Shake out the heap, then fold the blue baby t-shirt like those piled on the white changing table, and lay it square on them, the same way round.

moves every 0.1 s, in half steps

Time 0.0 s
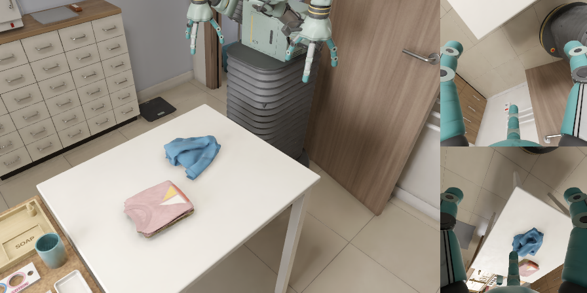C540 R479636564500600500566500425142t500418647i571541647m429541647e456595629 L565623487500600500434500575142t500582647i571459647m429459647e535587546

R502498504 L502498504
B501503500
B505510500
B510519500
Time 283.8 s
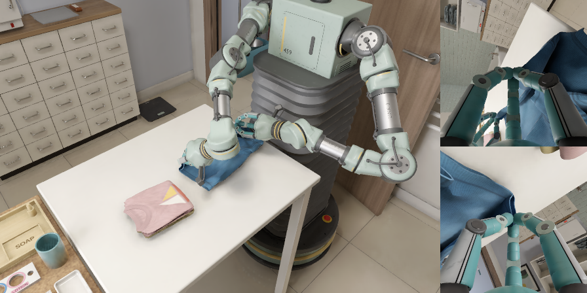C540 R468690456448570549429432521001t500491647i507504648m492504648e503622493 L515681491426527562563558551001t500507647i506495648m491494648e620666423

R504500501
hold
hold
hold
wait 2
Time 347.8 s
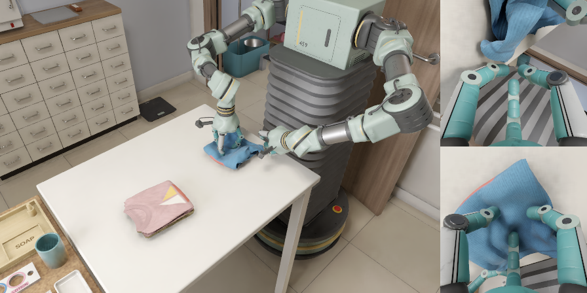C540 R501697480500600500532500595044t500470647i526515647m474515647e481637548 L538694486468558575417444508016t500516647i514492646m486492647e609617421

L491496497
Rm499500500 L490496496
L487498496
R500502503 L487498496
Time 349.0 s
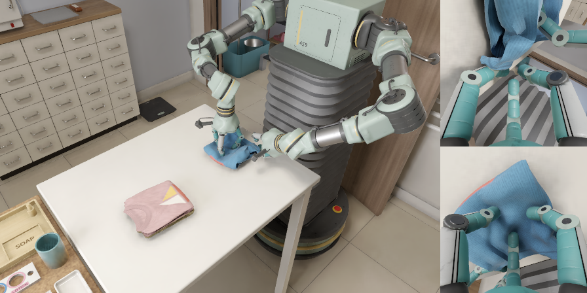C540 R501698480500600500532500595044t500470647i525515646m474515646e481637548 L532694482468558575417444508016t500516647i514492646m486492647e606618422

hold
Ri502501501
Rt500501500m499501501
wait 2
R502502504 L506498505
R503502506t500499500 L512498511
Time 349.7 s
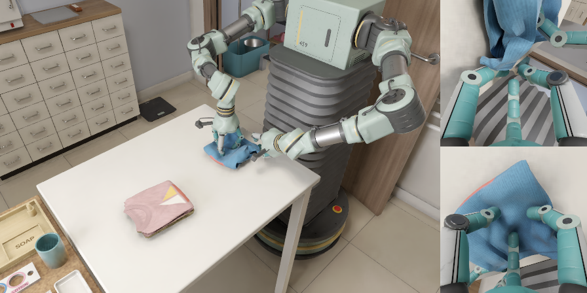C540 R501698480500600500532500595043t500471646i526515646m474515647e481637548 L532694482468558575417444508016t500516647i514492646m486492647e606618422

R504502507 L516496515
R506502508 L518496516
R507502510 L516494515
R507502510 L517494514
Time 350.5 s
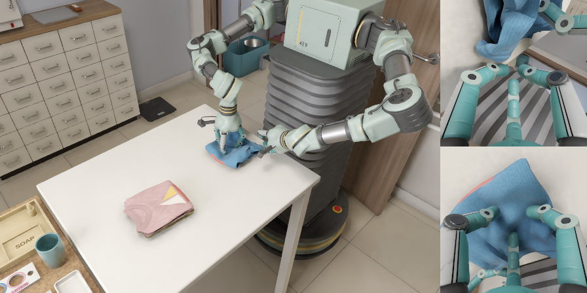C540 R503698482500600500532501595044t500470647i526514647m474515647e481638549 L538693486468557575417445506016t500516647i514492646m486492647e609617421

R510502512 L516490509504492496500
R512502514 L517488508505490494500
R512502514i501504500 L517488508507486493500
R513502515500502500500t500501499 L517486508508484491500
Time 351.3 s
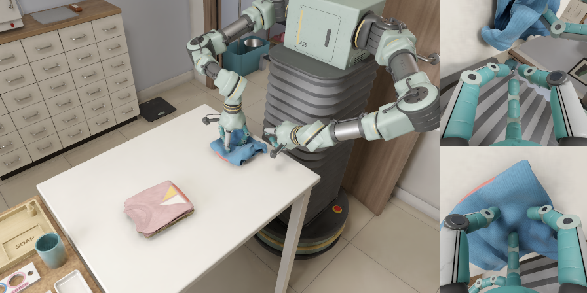C540 R506698485499600500532501595044t500470646i526515646m474515647e480638550 L542689487461554574413452489016t500516647i514492646m486492647e617615419

R516500518 L514484508510480493500
R518500519 L513486509508482494500
R519502521500502500500i501502501 L513486509507484496500
R521502522 L512486514507486498500
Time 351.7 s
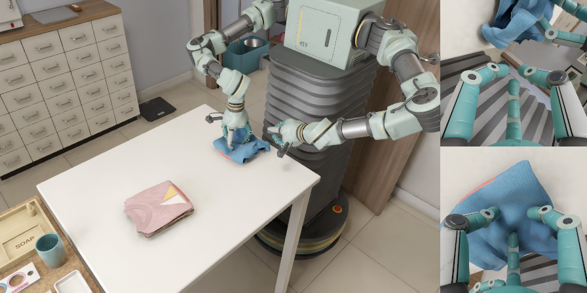C540 R509698487500600500533500594044t500470646i526516646m474515647e480639551 L545687488454552572413457476016t500516647i514492646m486492647e622615419

R524500525t500499500 L510486512506486500500
R525500526500502500500 L510486512504488501500
R526500527 L510488512503488503500
R526502527i501501501 L510488510503490503500
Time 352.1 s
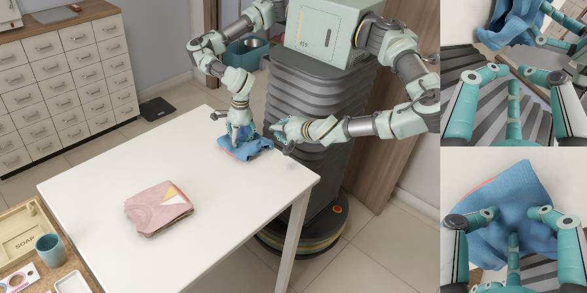C540 R513698491499600500534500594045t500470646i526516647m474515647e480640552 L546685490448550570415457468016t500516647i514492646m486492647e626616419

R525502526500502497500e497500506 L509490511503490503500
R525502526e496496504 L507490510503492503500
R522500523501504499500i500502501 L507492510501492501500
R522502523 L506492508501492501500
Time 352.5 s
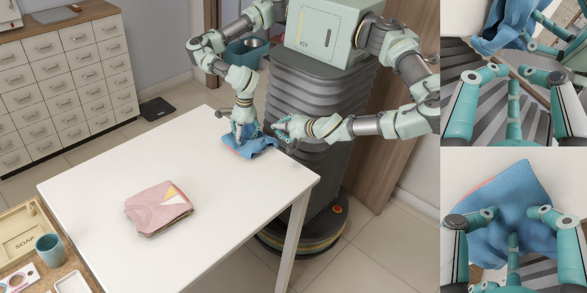C540 R517698494500600500535500594044t500469646i526515647m474515646e479639553 L548684491444548568418456464016t500516647i514492646m486492647e629617419

R521502522500502500500t500501500m500501500 L506492508501494501500
R519502521 L504492507500494503500
L504494507
hold
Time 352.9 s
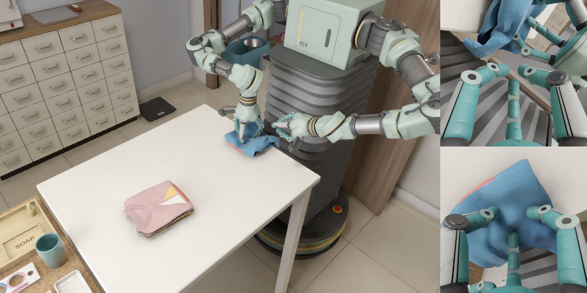C540 R520698496499600500536500593044t500470646i526515647m474515646e479640553 L548683491442547566419456461016t500516647i514492646m486492647e631617419

hold
Rm499500501
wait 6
Ri501503500m500501500
Lt500496500i507495499m504502500
Li511493502
Rt500500501 Li512493503m503502500
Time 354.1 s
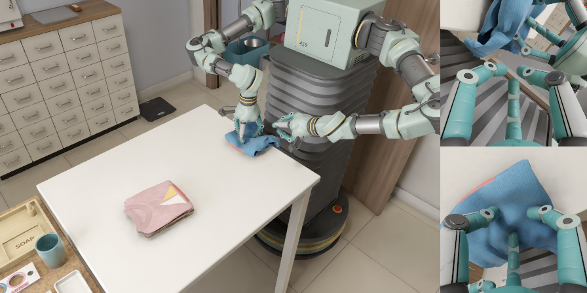C540 R520698496500600500536500593044t500470646i526515646m474515647e479640553 L548683491442547566419456461015t500514647i517490646m488493647e631618419

Li514492503
Rm499501500 Li513493501
Li511493500
Ri501502501 Li511493500
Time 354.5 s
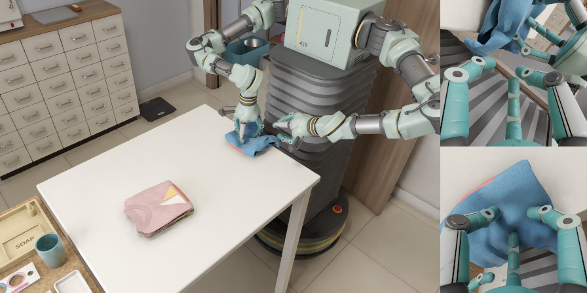C540 R520698496500600500536500593044t500470647i526515646m474515646e479640553 L548683491442547566419456461026t500512647i534480649m490494647e631618419

Rt500500499 Li512493499
Li511494499
Li511494498
hold
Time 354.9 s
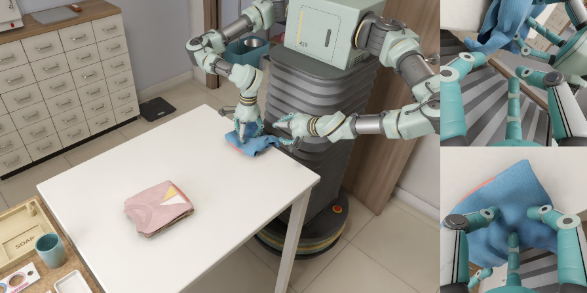C540 R520698496500600500536500593044t500470647i526515646m474515646e479640553 L548683491442547566419456461035t500512647i545474648m490494647e631618419

hold
R502500504i501502502m499501501
hold
hold
L501500501500498500500
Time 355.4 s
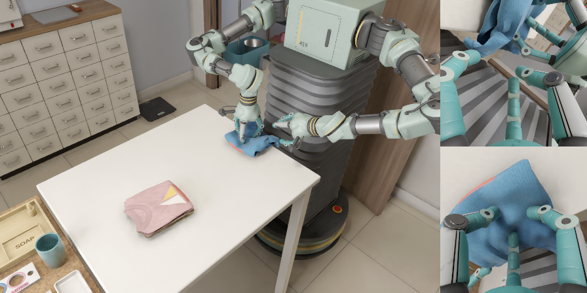C540 R520698496500600500536500593044t500470646i526515647m474515647e479640553 L548683491442547566419456461039t500512647i551470647m490494647e631618419

L500502500499496499500
L501506499497494497500
Ri501503500 L501508499497494497500
L501510499497494497500
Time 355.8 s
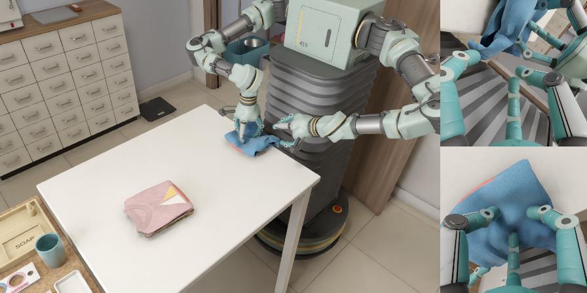C540 R520698496500600500536500593044t500470646i526515647m474515647e479640553 L548684491440549564420456459039t500512647i551470647m490494647e631617419

L503508500497494497500
Rm499500500 L501504501
Rm500500499
hold
hold
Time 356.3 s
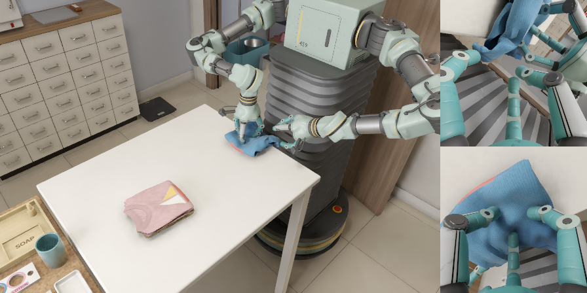C540 R520698496500600500536500593044t500470646i526515647m474515646e479640553 L549686490439550562421456458039t500512647i551470647m490494647e631617419

Ri501502501m500500501 L500502503
Rt500500501 L500506503
L500510503
L500510503
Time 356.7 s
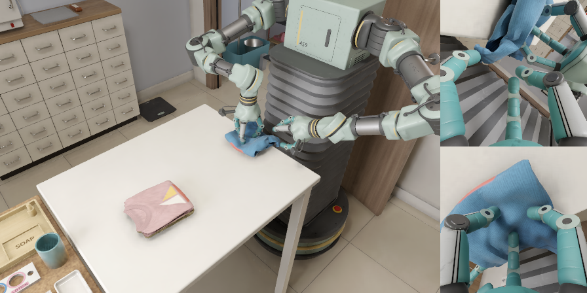C540 R520698496500600500536500593044t500470647i526515647m474515647e479640553 L549687490439550562421456458039t500512647i551470647m490494647e631618419

Ri501501500m499500500 L500514503
L500516503
Rt500500499 L500520503
L500522503
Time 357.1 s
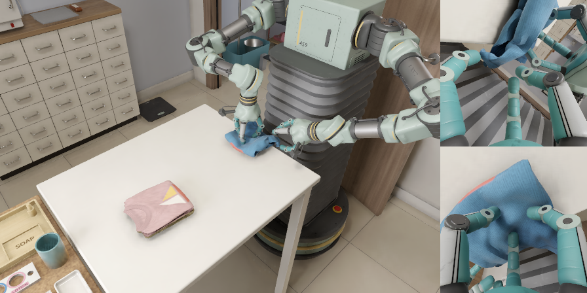C540 R520698496500600500536500593044t500470647i526515646m474515647e479640553 L549690490440550562421456458039t500512647i551470647m490494647e631621419

L499524501
Ri501502501 L499524501
Rm499501500 L497526503
L495524506
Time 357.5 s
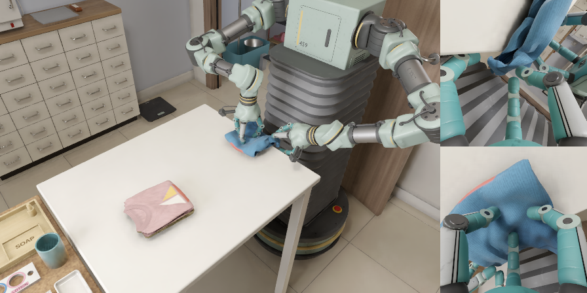C540 R520698496500600500536500593044t500470646i526515646m474515647e479640553 L548694490440550562421456458039t500512647i551470647m490494647e631625420

L490522510
L488516513
L486510515
Ri500501501 L486506515
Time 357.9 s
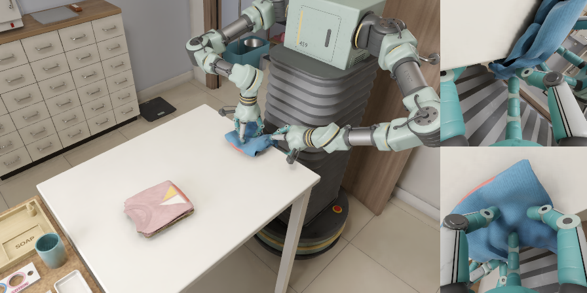C540 R520698496500600500536500593044t500470646i526515646m474515646e479640553 L546697492440550562421456458039t500512647i551470647m490494647e629629420

L488504513
L489502515
L491500513
Rm500500501 L491500513
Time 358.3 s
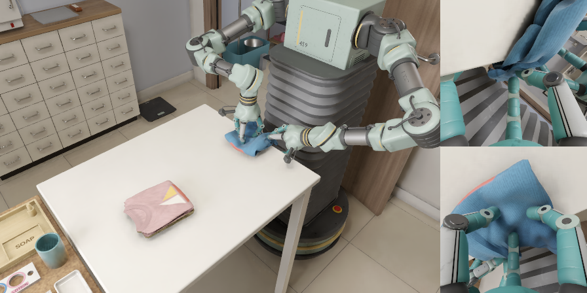C540 R520698496500600500536500593044t500470646i526515647m474515646e479640553 L545698494439550562421456458039t500512647i551470647m490494647e626630421

Ri501502501
Rt500500501
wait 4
L499498504
Rt500501500m499501500 L497498506
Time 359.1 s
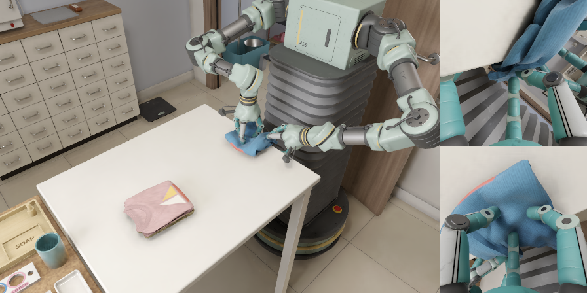C540 R520698496500600500536500593044t500470647i526515647m474515647e479640553 L544698495439550562421456458039t500512647i551470647m490494647e624630421

Rt500501499 L495498509
L492498512
Rt500500499i501502500 L491498513
L491498513
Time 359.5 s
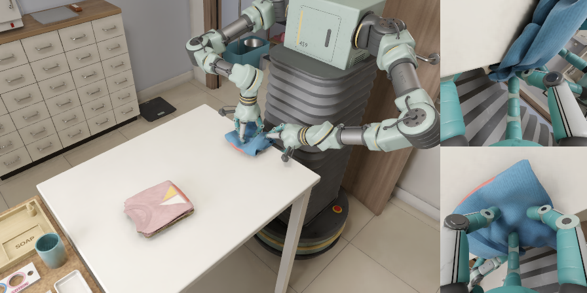C540 R520698496500600500536500593044t500471646i526515647m474515647e479640553 L543698496439550562421456458039t500512647i551470647m490494647e623630421

L492498512
L493498510
hold
Rm499501500
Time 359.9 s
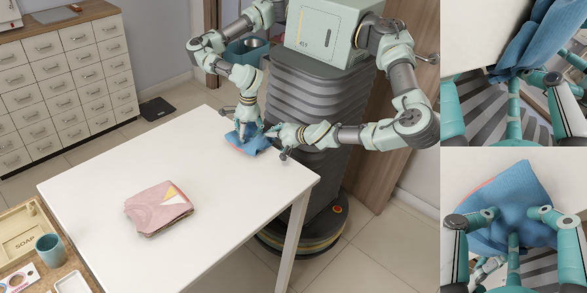C540 R520698496500600500536500593044t500470646i526515646m474515647e479640553 L542699497439550562421456458039t500512647i551470647m490494647e621631421

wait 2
Rt500499501
Li484509500
hold
Li485509500
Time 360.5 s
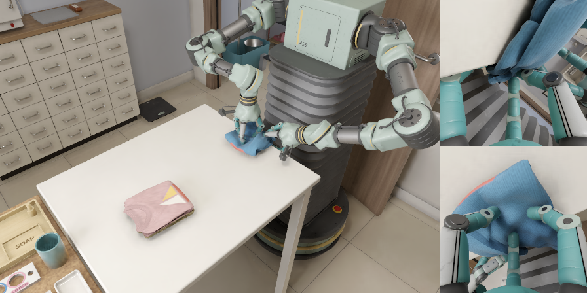C540 R520698496500600500536500593044t500470647i526515646m474515647e479640553 L542698497439550562421456458029t500512647i539478647m490494647e621631421

Ri500501501 Li490506499
hold
Rm499500500
hold
Rm499500500
Rt500500499m500501500
Ri501502501m500501500
Rm500500501
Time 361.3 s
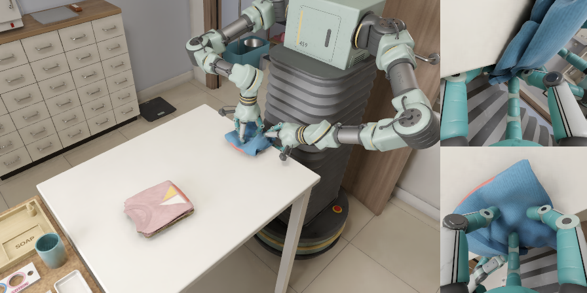C540 R520698496500600500536500593044t500470646i526515647m474515646e479640553 L542699497439550562421456458023t500512647i531482646m490494647e621631421

hold
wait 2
Rt500501501 Lt500486493i494504502m512507492
Rm499500500 Li491505500
Li490506500
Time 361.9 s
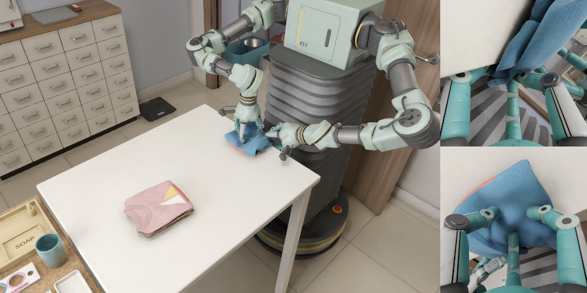C540 R520698496500600500536500593044t500470647i526515647m474515647e479640553 L542699497439550562421456458011t500504644i525485647m495494644e621631421

Li489506498
Li489506498
Rm500501500 Li489506497
Li489507497
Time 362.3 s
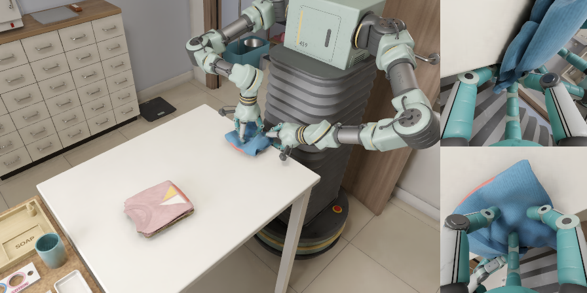C540 R520698496500600500536500593043t500470647i526515647m474515647e479640553 L542699497439550562421456458004t500504643i516491646m495495644e621631421

Li489507496
Rt500499500 Li488507495
Li488507495
Li487507494
Rm499500499
Rt500500499 Li487508493
Ri501502500
R500494503m499500500
R499482504m499500501
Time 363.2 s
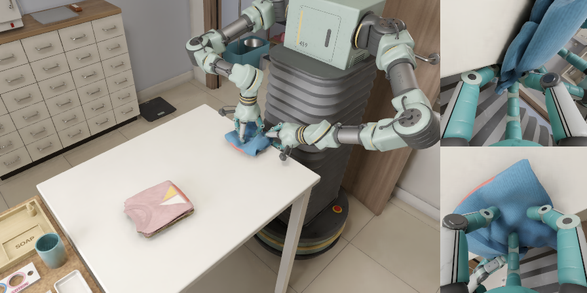C540 R520698496500600500536500593044t500470646i526515646m474515646e479640553 L542699497439550562421456458003t500505644i514492647m494495644e621631421

R499468504t500502500i497498499m502499500
R499460504t500505499i492495498m506496499 L501498501
R500458506t500508497i487492495m511494496
R500464506t500498501i502501501m499501501
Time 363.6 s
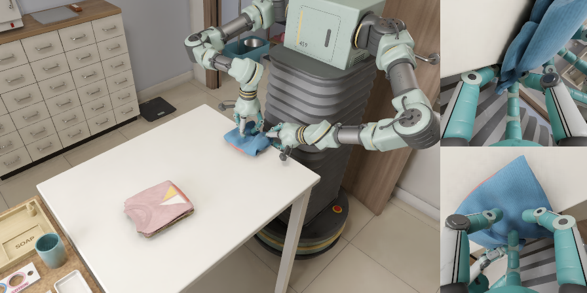C540 R520692497500600500536500593029t500476644i517510644m480511644e478636553 L542699497439550562421456458003t500505644i514492647m494495644e621631421

R499470507499500499500
R497474506497500497500 L501498501
R498476511494500495500i504502501
R498478514491500492500
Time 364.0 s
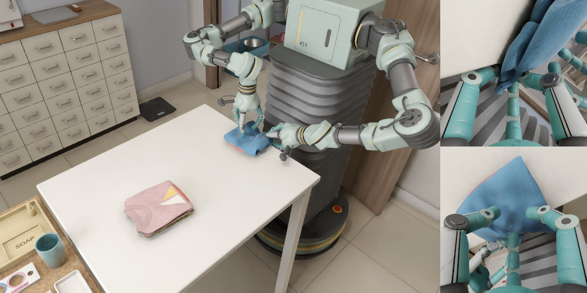C540 R520688497501600498536501593042t500470647i525515647m475515647e477634554 L542699497439550562421456458003t500505644i514492647m494495644e621631421

R498480520487498488500 L501496501
R498480523482498484500
R498482528478496480500 L501496501
R500484533474496475500 L501498501
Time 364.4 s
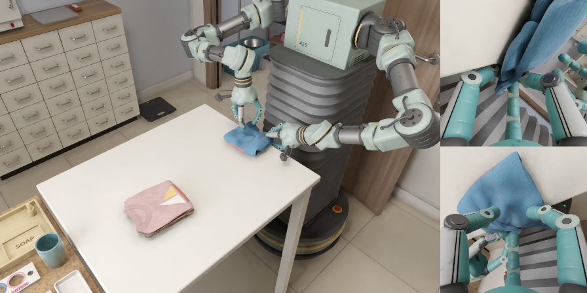C540 R520685500509599490535507593043t500470647i526515647m475515647e474637563 L542698497439550562421456458003t500505644i514492647m494495644e621631421

R500486535471496473500
R501488537468496473500 L503498500
R501490537468498473500
R501494537468498473500 L503498500
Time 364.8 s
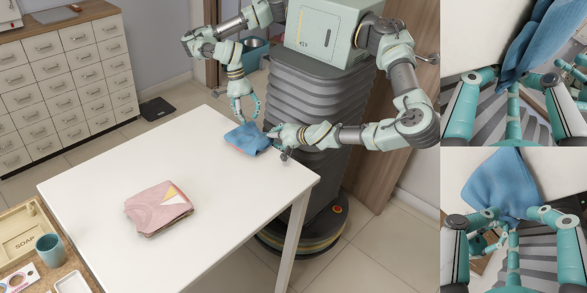C540 R520683506526592471535519592043t500470647i526515647m475515647e473644581 L542698496439550562421456458003t500505644i514492647m494495644e622631421

R500498535471500473500
R500498533471500476500 L503498500
R500500530472500477500
R502500530474502478500
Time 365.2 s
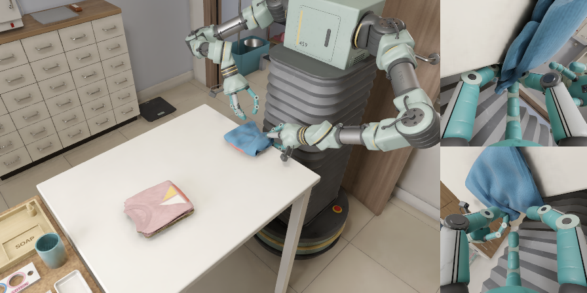C540 R521683511538582456538530588043t500470647i526515647m475515647e475651599 L542699496439550562421456458003t500505644i514492647m494495644e622631421

R501500528477502478500 L503498500
R502500527478502480500
R502500524480502481500 L503496500
R504500523480502481500 L503496500
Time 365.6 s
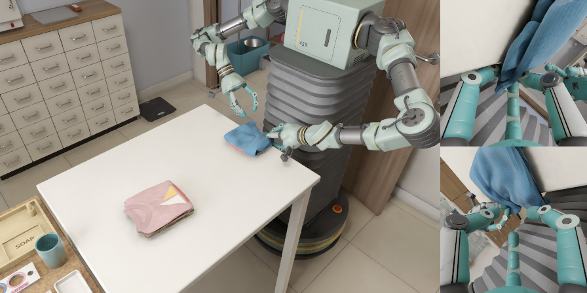C540 R521683514545572447542535584043t500470647i526515647m475515647e480655612 L543699496439550562421456458003t500505644i514492647m494495644e622631421

R502500521481502482500
R504500520482502484500e529516554 L503498500
R502500518485504486500
R503500517487504488500 L503498500
